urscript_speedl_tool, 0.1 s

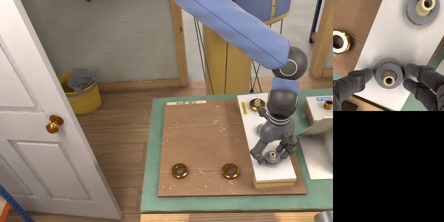R 236 902 640, 0 100 1, 93 0 37, 55, tips 0 -40 177, 15 38 178, -15 38 178. Base. Camera 1880, -9 71 70, 99 13 0

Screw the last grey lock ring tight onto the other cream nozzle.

speedl(in_tool([0.000, -0.008, 0.004, 0.05, 0.03, -1.95]), a=5)
rq_move(162)
set_thumb([0.000, 0.000, 0.000])
set_index([0.000, 0.000, 0.000])
set_middle([0.000, 0.000, 0.000])
set_base([0.000, 0.000, 0.00])
